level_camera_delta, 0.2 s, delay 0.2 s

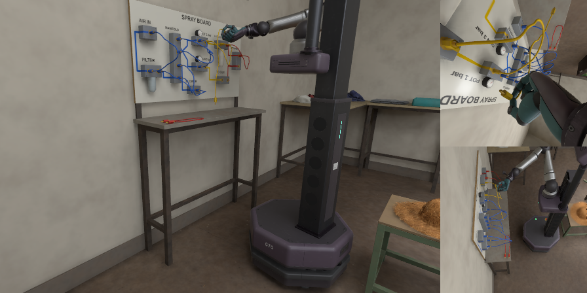R 4 -265 1618, -90 -44 2, -43 86 -26, 0, tips 17 36 107, 19 51 108, 7 44 63, -10 43 56, -22 42 51. Base. Camera 996, 0 25 97, 100 -2 0

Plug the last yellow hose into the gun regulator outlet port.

R500500500500500500501t501506497i501495497m500500500r500500500l500500500 B500500500
